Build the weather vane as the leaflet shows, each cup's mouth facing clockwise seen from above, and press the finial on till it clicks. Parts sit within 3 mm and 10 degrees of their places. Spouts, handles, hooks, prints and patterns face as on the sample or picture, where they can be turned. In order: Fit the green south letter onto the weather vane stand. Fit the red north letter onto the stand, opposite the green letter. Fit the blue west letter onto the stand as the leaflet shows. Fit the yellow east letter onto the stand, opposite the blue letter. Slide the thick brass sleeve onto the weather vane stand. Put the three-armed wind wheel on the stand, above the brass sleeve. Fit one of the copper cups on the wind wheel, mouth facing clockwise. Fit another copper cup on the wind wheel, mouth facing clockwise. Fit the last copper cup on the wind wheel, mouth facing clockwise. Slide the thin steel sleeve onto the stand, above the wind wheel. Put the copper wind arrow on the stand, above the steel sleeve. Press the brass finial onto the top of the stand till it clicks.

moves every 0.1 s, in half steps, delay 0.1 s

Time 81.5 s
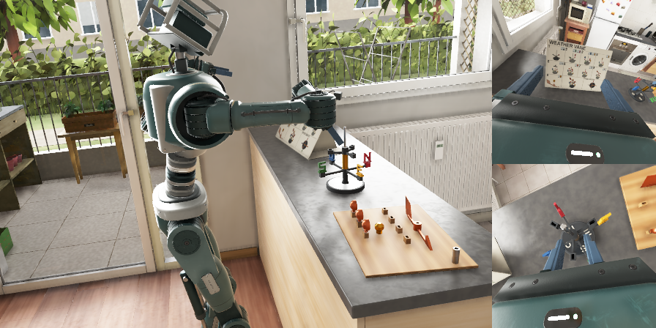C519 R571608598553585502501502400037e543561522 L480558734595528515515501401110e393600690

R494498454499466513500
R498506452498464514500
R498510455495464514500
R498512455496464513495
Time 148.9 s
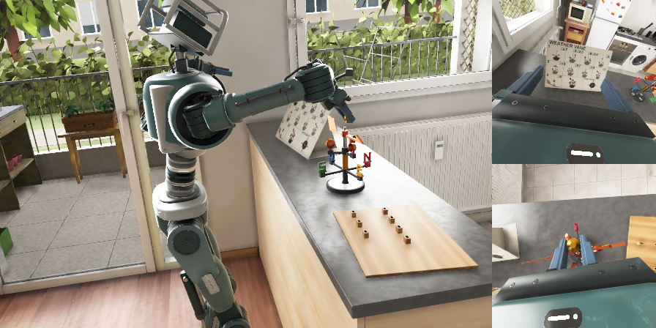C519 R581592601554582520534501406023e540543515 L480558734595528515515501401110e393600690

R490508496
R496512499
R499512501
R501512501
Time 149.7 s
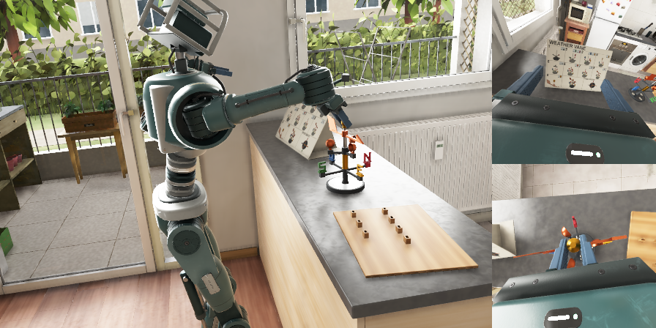C519 R578596600554582520534501406023e540544514 L480558734595528515515501401110e393600690

hold
hold
R500508500
R500516500
R500520500
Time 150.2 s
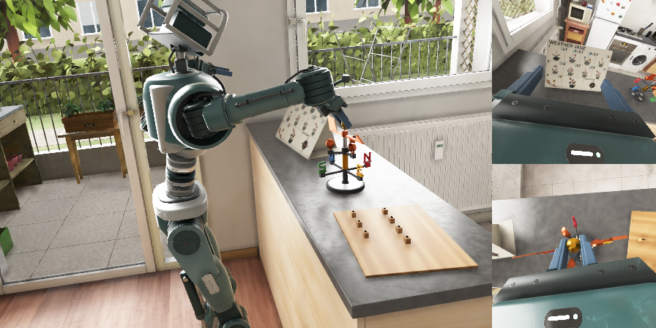C519 R578596600554582520534501406023e540545514 L480558734595528515515501401110e393600690

R501524499
hold
hold
hold
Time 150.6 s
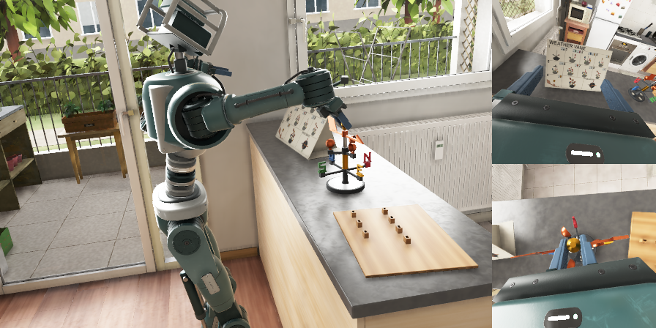C519 R578597600555581520534501406023e540545514 L479558734595528515515501401110e393600690

R501534499
R501540499
R501542499
hold
hold
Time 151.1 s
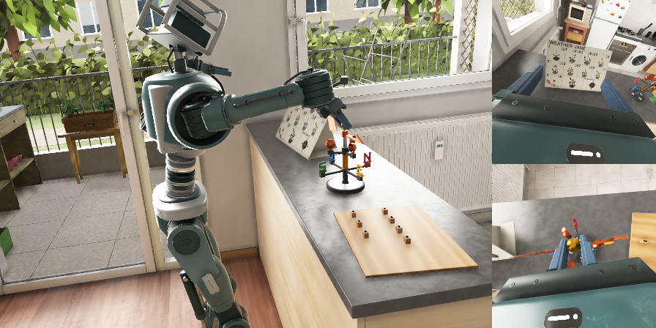C519 R578597600556580521534501406023e540546514 L479558734595528515515501401110e393600690

R501546499
R501550499
R501550499
hold
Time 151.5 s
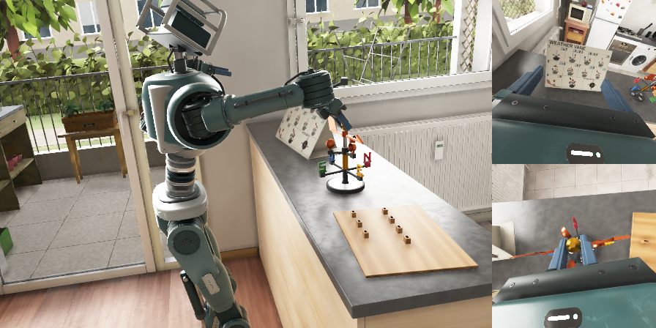C519 R578598600557580521534501406024e540546514 L479558734595528515515501401110e393600690

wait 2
R500530497
R499520499e500496506
R499508499
R499498499
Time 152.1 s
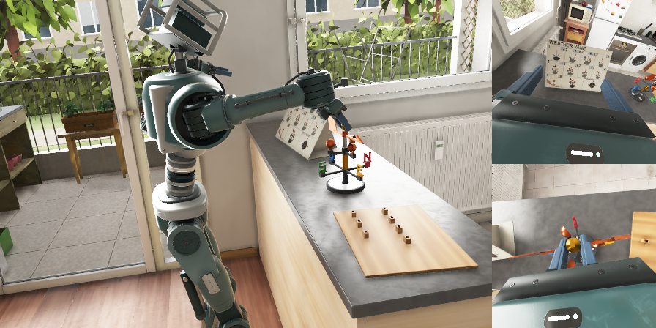C519 R578598600555581521534501406023e540546514 L480558734595528515515501401110e393600690

R500494500
hold
hold
hold
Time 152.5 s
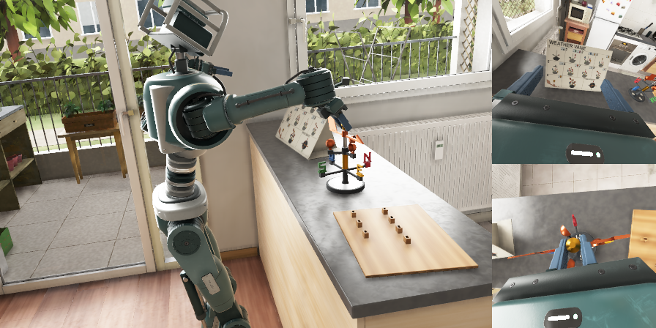C519 R578598600553582520534501406023e540545514 L480558734595528515515501401110e393600690

R500494500500500500516
hold
hold
hold
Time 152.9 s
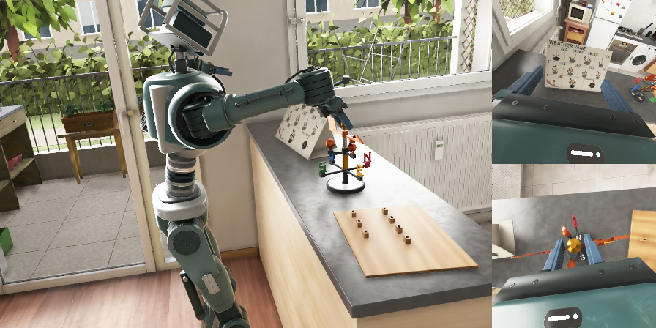C519 R578597600553582520534501406039e540545514 L480558734595528515515501401110e393600690

hold
hold
R499502499
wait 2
R491488497
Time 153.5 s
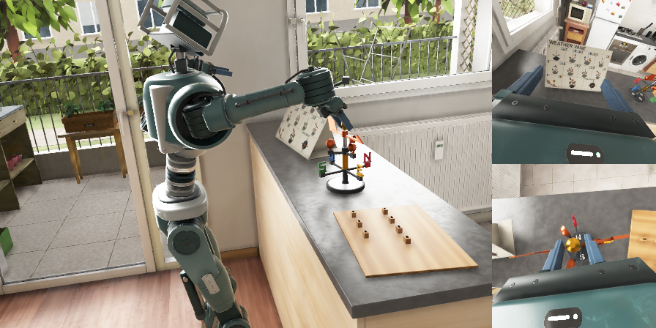C519 R578597600553582520534501406039e540545514 L480558734595528515515501401110e393600690

R481472494
R471456490
R464448486500500497540
R451438482503500491540
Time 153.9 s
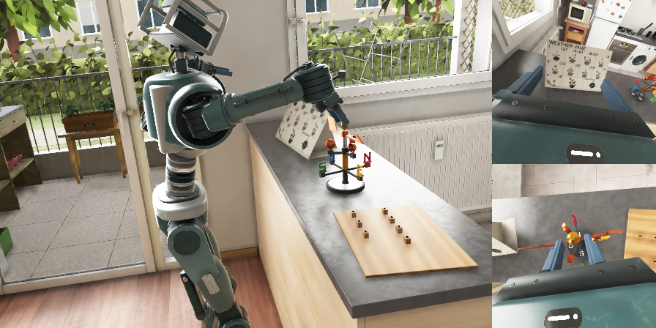C519 R574591598554582520534501406039e539542513 L480558734595528515515501401110e393600690

R443430480504500484540
R435434478506500481540
R438446478506500481540e478464474
R453464483505500486540
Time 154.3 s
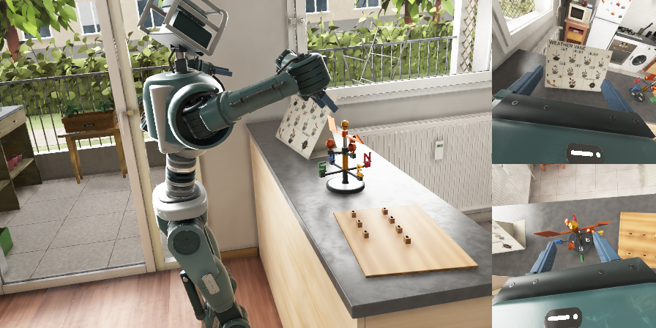C519 R563578594561576522534500406070e535535507 L480558734595528515515501401110e393600690

R470478488503500491500
R486492495500500497500
R496498499
hold
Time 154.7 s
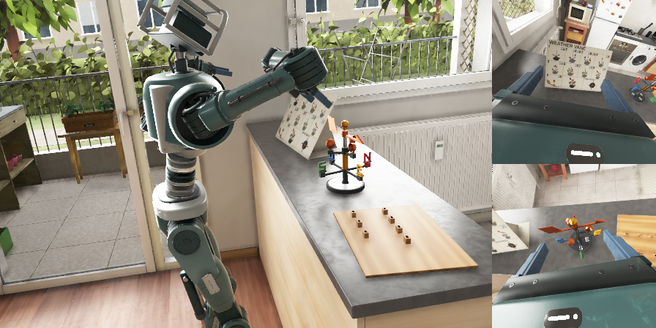C519 R556573592567571524534500406109e532531504 L480558734595528515515501401110e393600690

hold
R500500500
hold
hold
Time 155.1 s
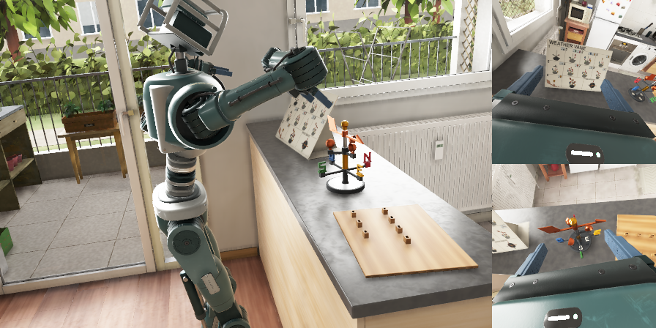C519 R556573592566571524534500406110e532531504 L480558734595528515515501401110e393600690

hold
hold
hold
hold
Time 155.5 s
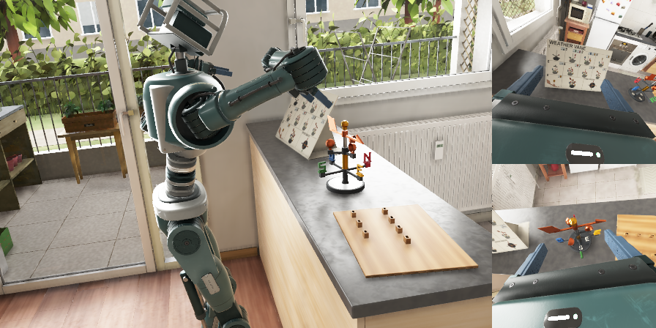C519 R556573592566571524534500406110e532531504 L480558734595528515515501401110e393600690

done
